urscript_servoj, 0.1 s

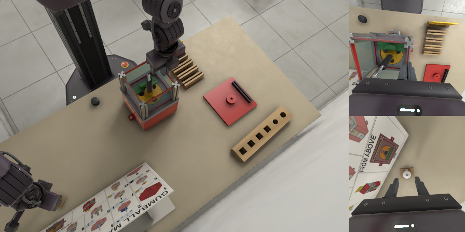R joints 93 56 -124 70 -60 12 -15, 513 -456 868, 0 0 -100, -85 -53 0, 44. L joints 118 20 -122 109 -62 18 -8, 436 66 1011, 0 0 -100, 7 100 0, 2. Torso joints 791. Base. Camera 767 -237 1783, -23 27 -93, 64 77 7
servoj([1.6175, 0.9709, -2.1704, 1.2173, -1.0412, 0.2067, -0.2598]) # right
rq_move(152) # right
servoj([2.0524, 0.3511, -2.1224, 1.8964, -1.0749, 0.3104, -0.1466]) # left
rq_move(251) # left
set_torso([0.791])
set_base([0.000, 0.000, 0.0000])

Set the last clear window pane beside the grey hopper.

servoj([2.0512, 0.3505, -2.1231, 1.8946, -1.0747, 0.3106, -0.1474]) # left
rq_move(226) # left
set_base([0.000, 0.000, 0.0001])
